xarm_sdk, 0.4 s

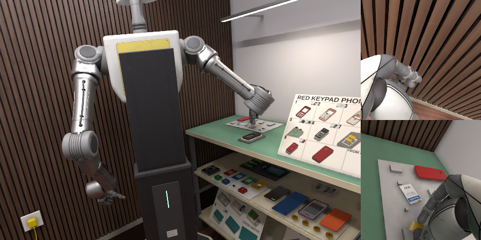R 273 -653 886, 8 12 -99, 96 -28 4, 1, tips 17 37 123, 19 62 124, 7 47 75, -11 44 67. L 168 250 623, 36 -67 -65, -63 -69 36, 104, tips 9 10 133, 25 -112 135, 6 -113 135, -11 -113 131. Base. Camera -1014 68 1319, 95 -18 -25, -22 -97 -11
right.set_servo_cartesian([273.3, -653.5, 886.0, 177.5, -8.1, 74.3])
right.set_gripper_position(10)
right.move_thumb(17.4, 36.8, 122.6)
right.move_index(18.9, 61.7, 123.6)
right.move_middle(7.2, 46.8, 74.9)
right.move_ring(-10.7, 44.4, 67.2)
left.set_servo_cartesian([168.0, 249.7, 622.9, 151.5, -41.8, -22.5])
left.set_gripper_position(850)
left.move_thumb(8.8, 9.9, 133.1)
left.move_index(24.9, -112.4, 134.9)
left.move_middle(6.4, -112.6, 135.3)
left.move_ring(-11.4, -113.3, 131.3)
base.move(0.0, 0.0, 0.0)

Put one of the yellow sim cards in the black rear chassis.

right.set_servo_cartesian([216.5, -617.0, 890.5, 176.3, -0.9, 57.3])
right.set_gripper_position(0)
right.move_thumb(17.4, 38.8, 122.0)
right.move_index(18.9, 59.8, 123.5)
right.move_middle(7.1, 46.8, 74.9)
right.move_ring(-10.7, 44.3, 67.3)
left.set_servo_cartesian([168.1, 249.6, 622.9, 151.5, -41.8, -22.5])
left.move_middle(6.5, -112.5, 135.3)
